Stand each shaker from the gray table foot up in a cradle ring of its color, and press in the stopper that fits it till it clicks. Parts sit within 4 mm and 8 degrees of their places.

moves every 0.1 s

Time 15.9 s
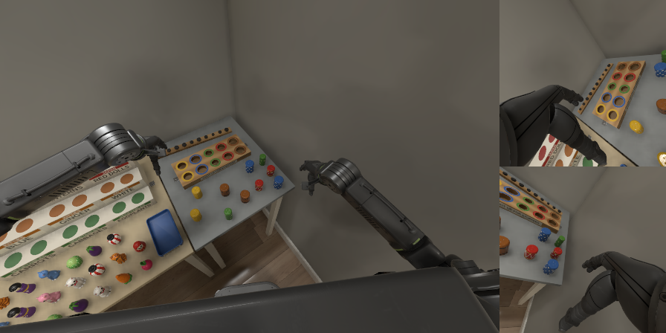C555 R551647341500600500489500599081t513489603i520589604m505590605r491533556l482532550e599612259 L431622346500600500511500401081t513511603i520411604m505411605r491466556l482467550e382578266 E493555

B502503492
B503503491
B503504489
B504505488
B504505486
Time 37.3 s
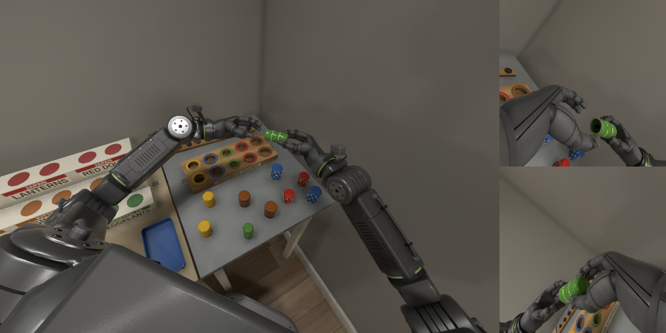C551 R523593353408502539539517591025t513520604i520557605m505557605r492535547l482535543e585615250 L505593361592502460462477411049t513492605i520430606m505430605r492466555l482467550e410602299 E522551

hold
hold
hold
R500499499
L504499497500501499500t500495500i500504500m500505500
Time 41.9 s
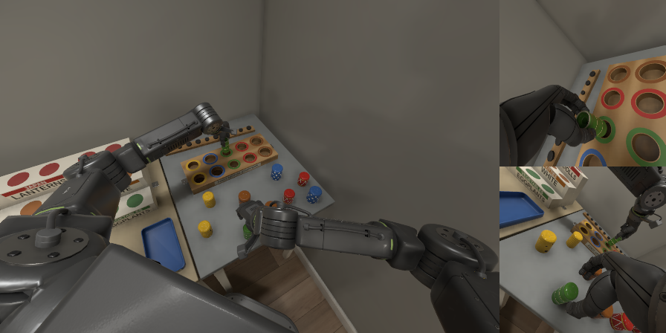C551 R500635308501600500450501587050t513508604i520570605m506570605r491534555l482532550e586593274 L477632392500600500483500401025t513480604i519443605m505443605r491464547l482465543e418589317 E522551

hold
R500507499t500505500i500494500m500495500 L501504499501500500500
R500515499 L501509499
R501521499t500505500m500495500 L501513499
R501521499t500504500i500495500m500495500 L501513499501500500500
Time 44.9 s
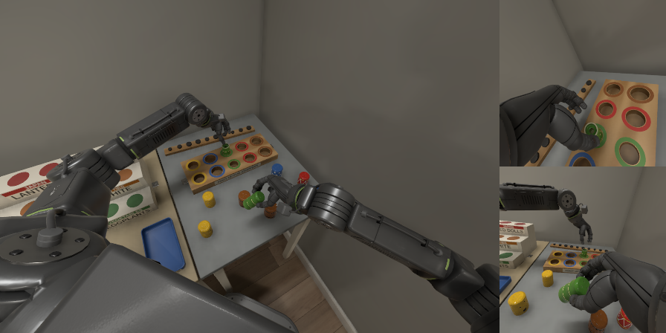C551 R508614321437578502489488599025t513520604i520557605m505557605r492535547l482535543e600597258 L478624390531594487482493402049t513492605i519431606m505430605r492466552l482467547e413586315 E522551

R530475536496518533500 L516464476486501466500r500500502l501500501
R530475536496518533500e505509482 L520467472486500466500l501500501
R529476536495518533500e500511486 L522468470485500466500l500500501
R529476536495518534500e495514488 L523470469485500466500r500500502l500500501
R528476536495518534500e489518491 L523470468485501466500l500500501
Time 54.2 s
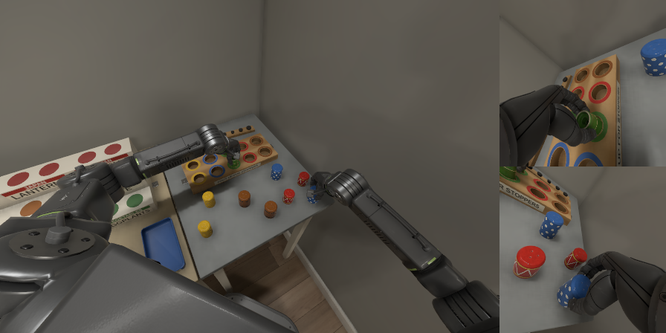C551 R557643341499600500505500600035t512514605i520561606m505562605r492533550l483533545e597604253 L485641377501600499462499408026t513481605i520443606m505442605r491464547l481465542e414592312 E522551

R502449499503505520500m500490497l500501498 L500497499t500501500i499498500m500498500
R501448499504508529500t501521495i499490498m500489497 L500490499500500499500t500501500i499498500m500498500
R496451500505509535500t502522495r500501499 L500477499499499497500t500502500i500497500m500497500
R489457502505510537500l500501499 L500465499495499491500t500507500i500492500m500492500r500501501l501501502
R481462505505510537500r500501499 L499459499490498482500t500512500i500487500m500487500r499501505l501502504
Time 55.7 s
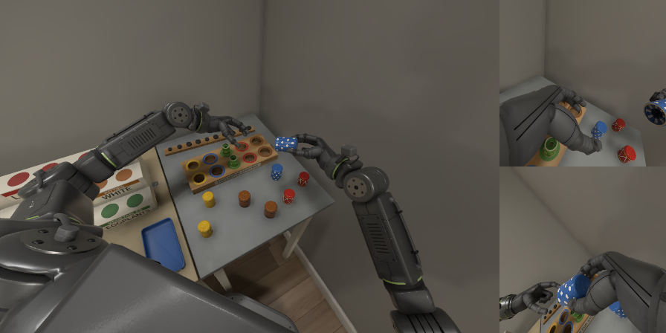C551 R530596350408514536537513592035t512514604i520561605m505562605r492535547l482535543e578619247 L495606368576553462466484408059t513497605i520425606m506425605r492466555l482467550e404588306 E522551

R472491508502505516500e475506507 L516472483482496468500
R482496505501502508500e487502505 L517472483483496468500
L520476483485497472500
L524483484488497478500
L522491487491498485500
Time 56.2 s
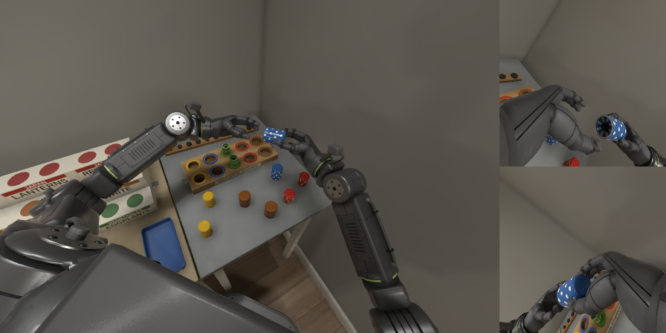C551 R522593353408500540539517590035t512514604i520561605m505562605r492535547l482535543e572621248 L503594362591508460462478410059t513497605i520425606m506425605r492466556l482467550e406596301 E522551

L515496491
hold
L502499497
hold
hold
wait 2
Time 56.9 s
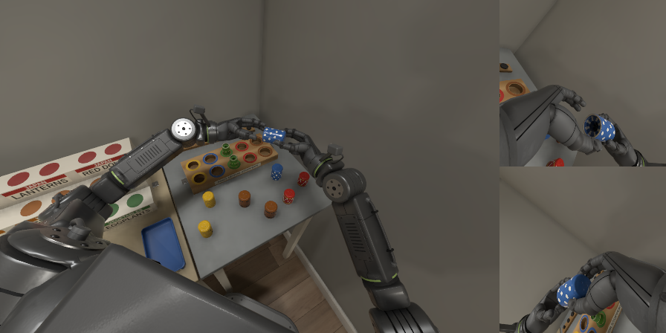C551 R522593353408500540539517590035t512514604i520561605m505562605r492535547l482535543e572621248 L506593360592500460461476411059t513497605i520425606m506425605r492466556l482467550e408599300 E522551

L508501495500500498500t499496500i500502500m500505500
L514502491499499496500
L519502489m500505500
L518500490t500497500i500502500m500505500
L513499493t500497500m500505500
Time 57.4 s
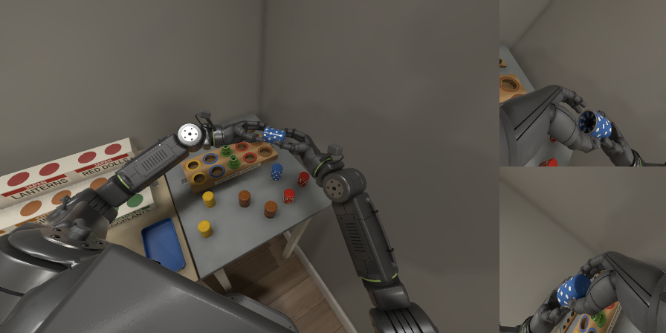C551 R522593353408500540539517590035t512514604i520561605m505562605r492535547l482535543e572621248 L511594358592496461461477411052t512493605i520427606m506431605r492466556l482467550e410601300 E522551

L508499495m500505500
Lt500497500i500502500m500505500
Lt500497500m500505500
Lt500496500m500503500
Li500502500m500500499
Lt500496500i500503500m500499500
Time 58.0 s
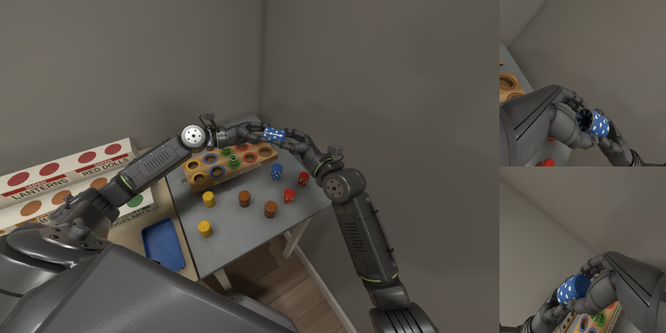C551 R522593353408500539539517591035t513514604i520561605m505562605r492535547l482535543e572621248 L513594357592496461461477411042t512488605i520430606m506436605r492466556l482467550e411602301 E522551

Lt500496500
Lt500496499i500503499
Ri498489497r500501500 Lt500501500i500505500
hold
Li500505500
Li500506500
Lt501495499i500503499m500503499
Lt501488498i500506499m500506498r500500498l501500499
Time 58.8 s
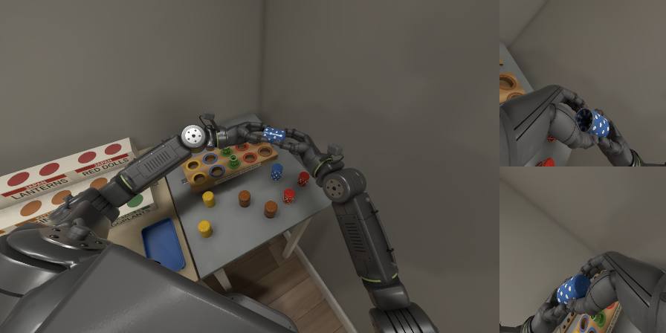C551 R522593353408500539539517591035t513514605i520561605m505561605r492536547l482535543e572621248 L513594357592496461461477411038t512487605i520437606m506436606r492466556l482467550e411602301 E522551

Lt501489499m500505499l501500498
Lt500490499r500500497
Lt500488498i499507499m499506499l501500498
Lt501486497i499508498m499507498r500500498l501500498
Lr500500498
Lt501485497i499510498m500508498r500500498l500500498
Lr500500498l500500498
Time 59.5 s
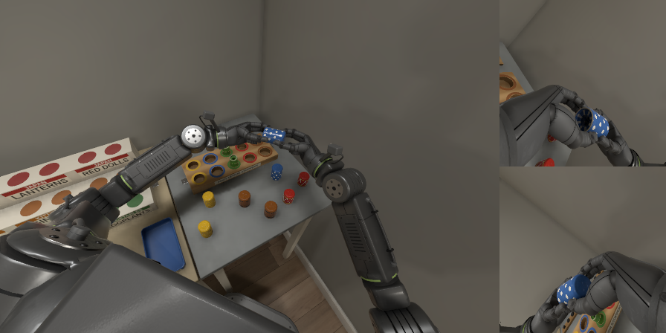C551 R522593353408500539539517591035t513514605i520561605m505561605r492536547l482535543e572621248 L513594357592496461461477411035t513485604i520438605m505437605r492466551l483467546e411602301 E522551

Rt501517497i499492499m500492498
R502499498t500506499i500497499m500497499 L500499499r500500498l500499498
R504500497t500499500i500501500m500501500e509497500 L497499500
R513501492500500499500t500499500i500501500m500501500 L488500504500500501500
R522503487501498496500t500498500i500502500m500502500 L476502509501500503500t501483497m500508498r500499499l500499499
R519510482501494487500t500498500i500502500m500502500 L465507515504500511500t501484497r500499499
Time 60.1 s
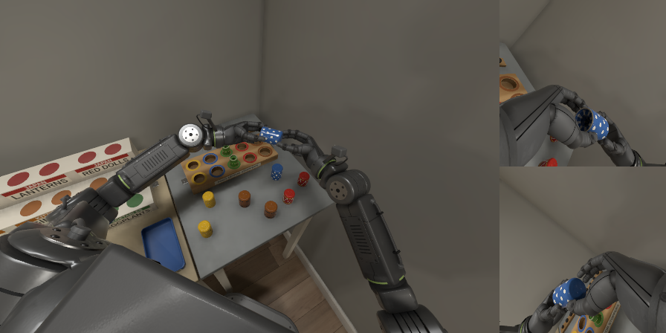C551 R525594351408502539539516591039t512512605i520563605m505563606r492536547l482535543e577620247 L510594358592497461462476411035t512485604i520438605m505437605r492466549l482466543e409601300 E522551

R509517479501490477500t500495500i500506500m500507500r500499502l500499502 L459512519508499520500
R498524478501487469500t500491500i500512500m500512500r500499503l500499504 L456516521510498528500r500499499l500499500
R493526478501486466500 L455518522512498532500
R490527479501485465500t500495500r500499505 L455519522512498534500
R490527479501485465500l501499503 L456519522512498535500
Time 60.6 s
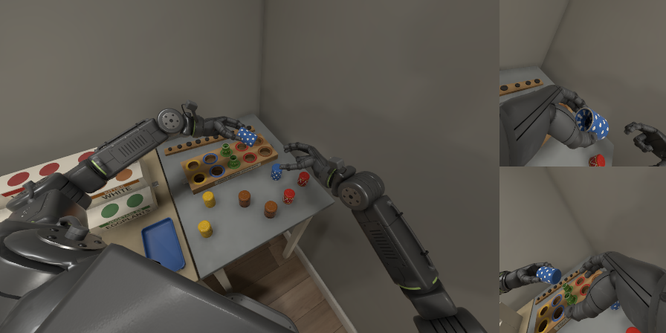C551 R526604343411538524527502596059t512503605i520575605m505575606r492535551l482534546e590614246 L492602367587535465472477407035t512485604i520438605m505438605r492465547l482465543e400588302 E522551

R489528479501484465500r500499504 L457520522512498535500
R489528478501485465500 L457521522513498535500
R488528478501485465500l500500501 L458521521513498535500r499499499
R488528478501485465500r500500501l500500501 L458521521513498536500t502482496i498510498
R488528478501485465500 L461522520512498536500t502480496i498511498m500509498
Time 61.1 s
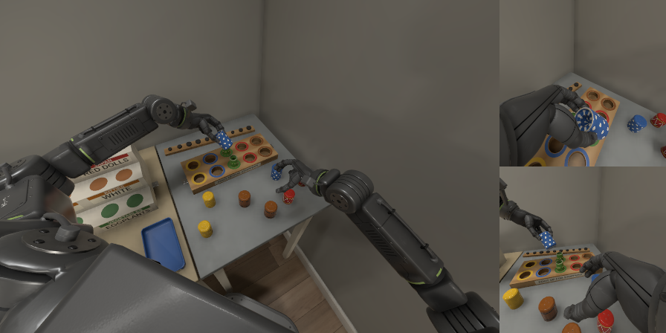C551 R521617334437577508504493600061t512502605i520575605m505576606r492534555l482533549e594608251 L473612377559577477485483403035t512485604i520438605m505438605r491464547l482465543e397579304 E522551

R488529479501485466500l500500501e500485523 L464525519512498535500t502478495i498512498m500510497
R489530483501485466500e497484526 L474532514512498535500
R491531487501485466500 L483538508513498534500
R493532492501485466500 L494540503512498531500
R495531495501486468500 L501537499510499527500
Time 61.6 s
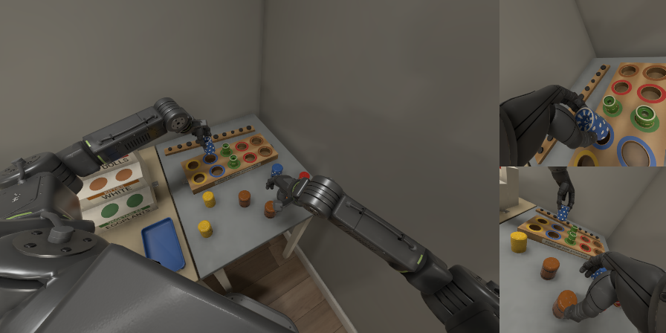C551 R518631327480598501480495598061t512502605i520575605m505576606r492534555l482533550e593603260 L461626384516599494493495400035t512485604i520438606m505438605r491464547l482465543e401580307 E522551

R497522498501490477500 L504526498507499518500
hold
R500502499500498495500 Lt502481496i499510498m500509498
Lt501484497i499509498m500507498
hold
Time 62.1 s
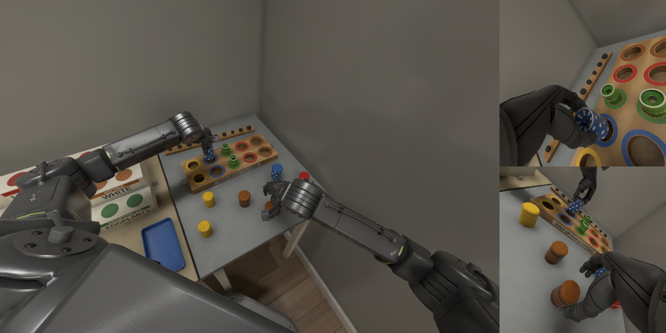C551 R518637327500600500471500596061t512502605i520575605m505576606r492534555l482533550e589601265 L461633384500600500495500400035t512485604i520438606m505438605r491464547l482465543e404585308 E522551

hold
R501508499t500504500i500494500m500495500 L500504499
R501516499 L500509499501500500500
R501522498t500504500 L500512499
R501522498t500504500i500495500m500495500 L501513499
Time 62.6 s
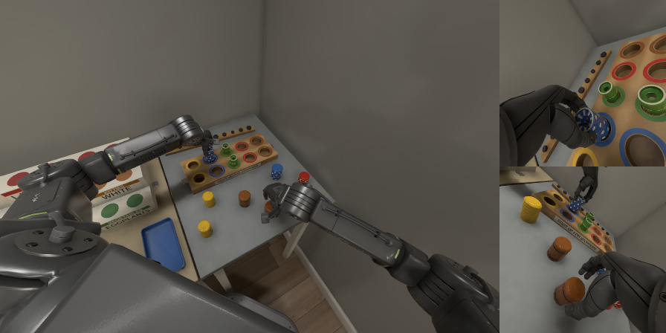C551 R518642327500600500471500596052t512506605i520570605m505571606r492534555l482533550e589603263 L461636384500600501495501400035t512486605i520438605m505438605r491464547l482465543e404586308 E522551

R500517499t500504500i500495500m500495500 L501513499e503503501
R500512499t500504500i500495500m500495500 L501513499
R500507499t500504500i500495500m500494500 L500511499
Rt500504500i500495500m500494500 L500508499
Rt500504500i500495500m500494500 L500505498
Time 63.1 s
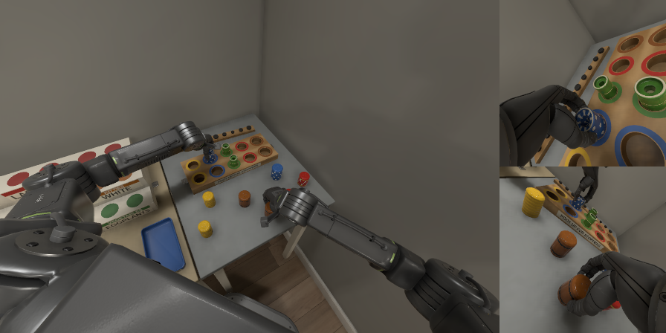C551 R518646327500600500471500596039t512511605i520563605m505563606r492534555l482533550e588605262 L461641384500600501495501400035t512486605i520438605m505438605r491464547l482465543e405587308 E522551

Rt500504500i500495500m500494500 L501503498
Ri499499500m500498499
Rt501513498i499496499m500495498r500500498l500501498
Rt502521496i499493498m500492497l501500498
Rt502522495i499491498m500490497r500500497
Rt501523495i499489498m500488496l501500498
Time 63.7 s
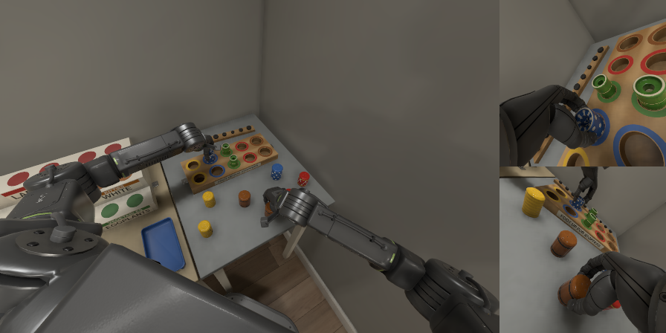C551 R518646327500600500471500596035t513513604i520561605m505562605r492534553l482533548e588605262 L461642384500600501495501400035t512485604i520438605m505438605r491464547l482465543e405587308 E522551

Rt501522495i499488498r500500498
Rr500500498l500500498
Rr500500498l500500498
R501491499500500501500 L500499499t501492499i499505499m500504499
R501476499500501502500r500500498l500501498 Lt500501500i500501500m500501500
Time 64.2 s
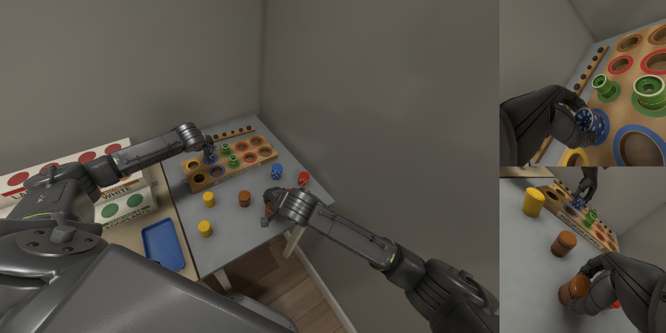C551 R518646327500600500471500596035t512513604i520560606m505561605r492534551l482533545e588605262 L461642384500600501495501400035t512486604i520438605m505437605r491464547l482465543e405587308 E522551

R502462499500503508500e510489504 L500498499i500499500m500499500
R503453499500508517500e514491497 Lt500501500i500498500m500498500
R505452500499511526500r500501498l500501499 L500490498500500499500t500501500i500497500m500497500
R506454503499513531500 L500476498499500497500t500502500i500497500m500497500
R509459508499514533500 L500464499497501490500t500507500i500492500m500492500r500501503l500502502
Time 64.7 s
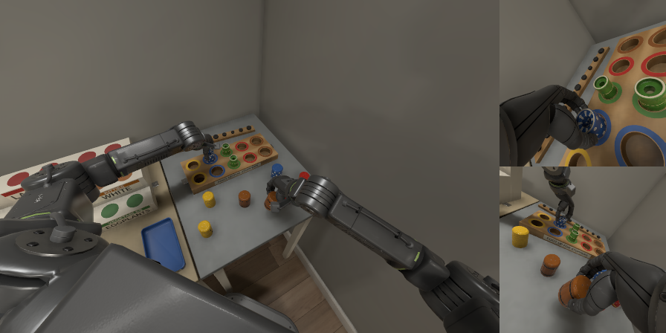C551 R519628327476597501482495598035t512513604i520560606m505561605r492535548l482534544e593602260 L461640384501600501495501400041t512488605i520435606m505434605r491464547l482465543e404586308 E522551

R511464513499514533500 L499457499493502480500t501509500i500490500m500490500l500501502
R512468516499514533500i498490497r499501499l500501499 L504457497490502472500t501507500m500492500r500502506l501502505
R512471519499514533500 L511458493488502467500l501501503
R512473519499514534500 L522460488488502465500r500500503l500500502
R513473520499515534500 L531463483488502465500r500500502l500500501
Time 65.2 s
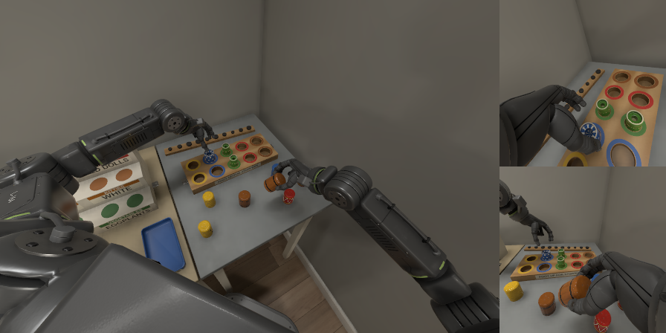C551 R522614335435576508505493600035t512513604i520560605m505561605r491535547l482536543e596606252 L465623382536592487491490401059t512496605i520425606m505425605r491466553l482467547e398579306 E522551

R513473519499515534500 L537465479488503465500l500501502
R512473519500515533500 L540467477487503465500r500500502l501501502
R511474519500514533500 L541468477487503465500
R510474519500514533500e484515493 L542468477487502464500r500500501
R509474519499514534500 L543469476487502464500l500500501
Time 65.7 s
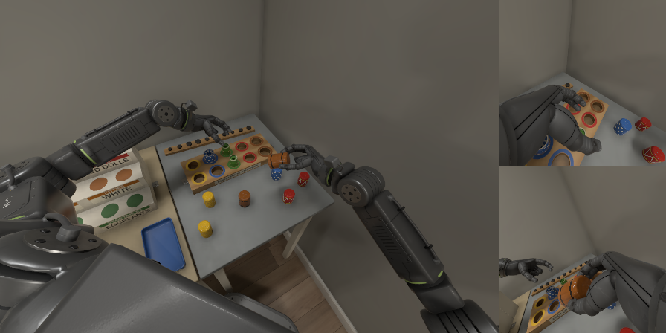C551 R525602344411538524526502597035t512513604i520560605m505561605r491536547l482536543e591612248 L482609373574561471479480404059t512497605i520425606m505425605r491466555l482468549e398581304 E522551

R508474519499515534500 L543470476487502464500
R500478518499513530500 L543470476487502465500
R489485517499510523500 L543471476488502466500
R483492512500507514500 L540476478489502471500
R486497507500504507500 L537484481492502477500e521528498
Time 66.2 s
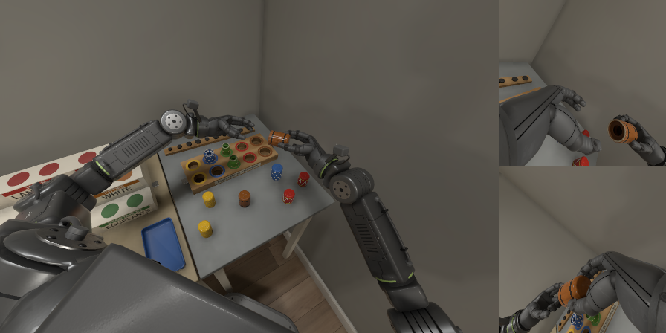C551 R524593352408503538538516591035t512513604i520560605m505561605r491536547l482536543e578619248 L500595363591514462466476409059t512497605i520425606m505425605r491466555l482468550e403593302 E522551

L529491485495501485500e517520500
L518496490497501492500
hold
hold
hold
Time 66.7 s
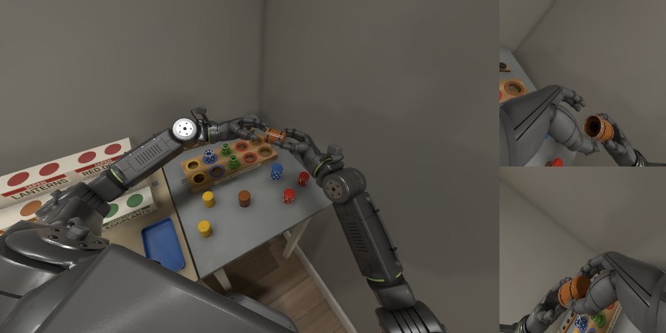C551 R522593353408500540539517590035t512513604i520560605m505561605r491536547l482536543e575620249 L507593360592500460461476411059t512497605i520425606m505425605r491466555l482468550e407598301 E522551

hold
L508501495t500498500i500502500m500503500
L515502491t500495500i500504500m500505500
L520502489
L519501489t500496500i500504500m500505500
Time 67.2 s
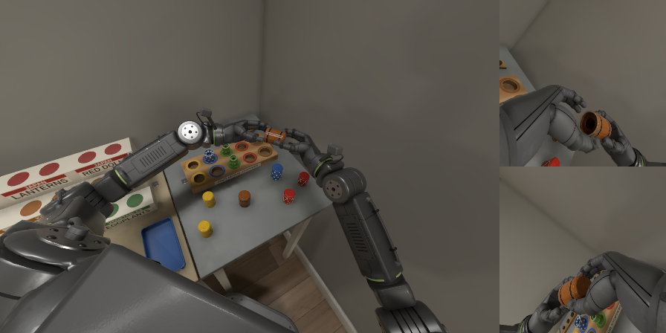C551 R522593353408501540539517590035t512513604i520560605m505561605r491536547l482536543e575620249 L512594357592500460461476411051t513493605i520429606m505429605r491466555l482468550e408598302 E522551

L513500492t500496500i500504500m500505500
L508499495t500496500i500504500m500505500
Lt500496500i500505500m500505500
Lt500496500i500505500m500505500
Lt500496500i500505500m500505500
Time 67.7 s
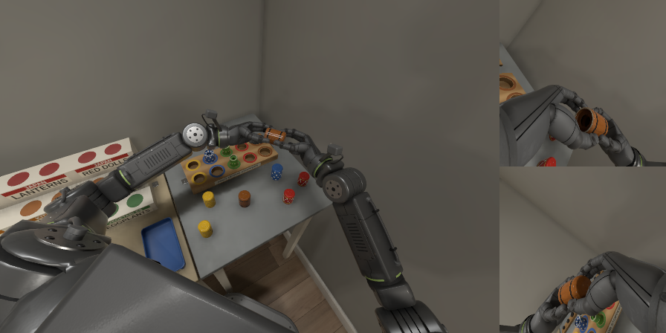C551 R522593353408501540539517590035t512513604i520560605m505561605r491536547l482536543e575620249 L514594356592500460461476411039t513488605i520436606m505437606r491466555l482468550e410598303 E522551

Lt500496500i500506500m500505500
Lt500501500i500506500m500500499
Lt500497499i500502499m500502499
Lt501488498i499505499m500506498r500500499l501499499
Lt501483497i499506498m500508498r500500497l501500498
Li499507499
Li499508499m500508498l501500498
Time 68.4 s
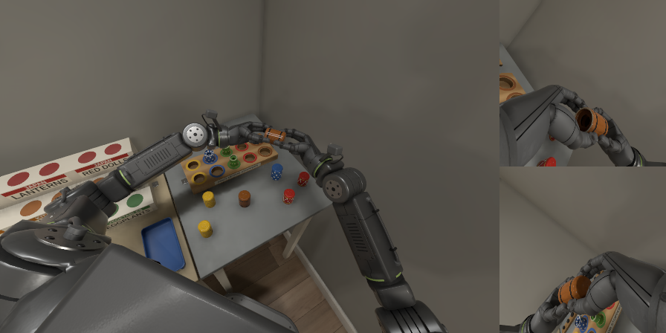C551 R522593353408501540539517590035t512513604i520560605m505561605r491536547l482536543e575620249 L514594356592500460461476411035t513486604i520438605m505438605r491466553l482467548e410598303 E522551

R501500498t501512498i500495499m500494498 Lr500500498l501500498
R502500498t501500500i500500501m500499500 L499499499r500500498
R508500496t500499500i500501500m500501500 L494499502r500500498l500500498
R519500491500499499500t500499500i500502500m500502500 L484500508501500501500
R524505487499498493500t500499500i500502500m500502500 L479504518503500507500t501484497i499508498m500509498r500500498l500500498
R522514486498495483500t500498500i500505500m500504500r500500501l500500501 L483510530507500515500t501485497m500508498r500500498
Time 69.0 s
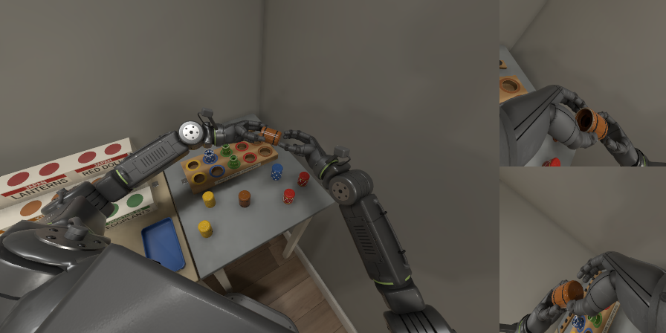C551 R527594351408502539539516591039t513511605i520562605m505563605r491536547l482536543e580619247 L510594359592502460461476411035t513486604i520438606m505438605r492466550l482467545e409598302 E522551

R516522487497492474500t500493500i500510500m500509500r500500503l500499503 L490515540511500524500i499507498l500499498
R511527489497490468500i500510500m500510500r500499503l501498504 L497519546514501529500t501483497i499507498r500499498
R508528490496490466500t500496500i500508500r500499506l501497504 L500520549515501532500t501481496i499509498m500509497
R506528490496490465500r500500503l501499504 L502521548515500533500t501479496i499510498m500510497l500499499
R505528490496490465500r500500503l500499503 L502520548515500534500t502478495m500511497r500499499
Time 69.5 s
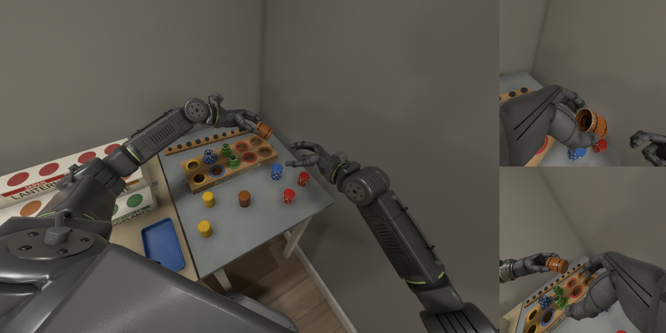C551 R531606346414542527533506594056t513505605i520573606m505574606r491534552l482533547e592611247 L508603377582542463469479407035t512486604i520439605m505439605r492465548l482466543e416590314 E522551

R504528490496490465500r500500502 L503521547516500534500
R504529491496489466500l500500501e512480516 L503521548516500534500r500499499l500499500
R504529491496490466500l500500501e509481517 L504522548516500534500
R503530491496490466500r500500501 L505523546516500533500
R502529490496490465500 L505525543516500533500
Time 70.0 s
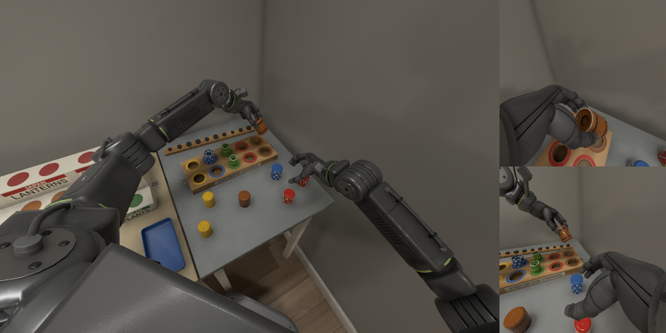C551 R534619342441580513519498598056t513505605i520574606m505574606r491534554l482533550e597604253 L508614398552582476476487404035t513486604i520439605m505438605r492464547l482465543e433582326 E522551

R501530491496490465500 L505529536516500533500
R500531493496490465500 L505536525516500534500
R499532495496490466500 L505539514515501532500
R497533497496490467500 L505539505513501528500
R497526499497492473500 L504531500510501521500
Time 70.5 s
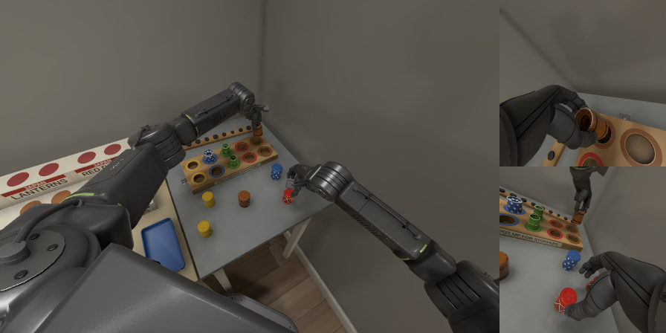C551 R535633340485599502504498600056t513505605i520574606m505574606r491534555l482533550e593601261 L508629409511599494479497402035t513486604i520439605m505438605r492464547l482465543e450580330 E522551

R497516499498495483500 L503519498507500512500
Lt501482496i499509498m500510497
Lt501485498i499507499m500508498r500499500
hold
hold
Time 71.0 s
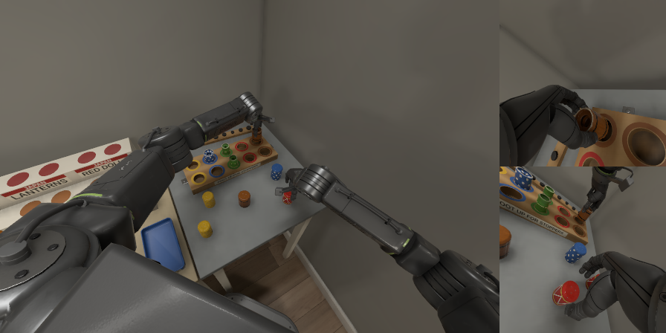C551 R535638340500600500500500600056t513505605i520574606m505574606r491534555l482533550e590600264 L508634409500600500479500402035t513486605i520438605m505438606r492464547l482465543e453581330 E522551

R501508501t500502500i500498500m500497500 L500504499500500502500
R501516502t500505500i500496500m500495500 L499509499501500503500
R501522501 L499513499
R501521500t500504500i500496500m500495500 L500514498
R501517499t500504500i500495500m500495500 L500513498
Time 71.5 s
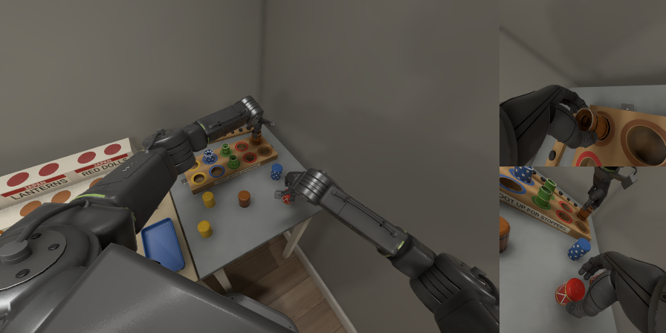C551 R535644340500600500499500600047t513509605i520570606m505569606r491534555l482533550e589602263 L508638409498600501479500402035t513486605i520438605m505438606r492464547l482465543e455583329 E522551

R501512499t500504500m500495500 L500512498
Rt500504500i500495500m500494500 L500510498
Rt500504500i500495500m500494500 L500509499
Rt500504500i500494500m500494500 L500506499
Rt500504500i500494500m500494500
